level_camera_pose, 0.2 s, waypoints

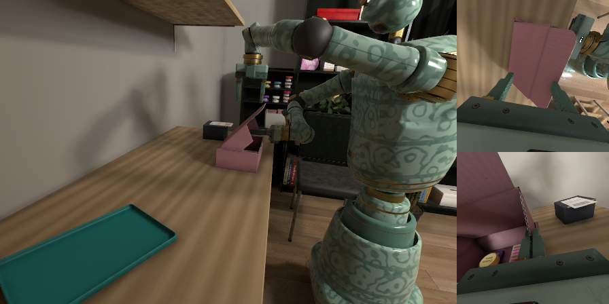R 121 254 991, -97 9 24, 24 3 97, 2. L 85 101 889, 0 100 0, 98 0 -21, 75. Base. Camera 1109, 2 34 94, 100 -5 0
R530563498403509524524503597002 L521525472500600500598500479075 B500500500

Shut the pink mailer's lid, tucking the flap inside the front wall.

R530563498403508524524503597000 L521531474
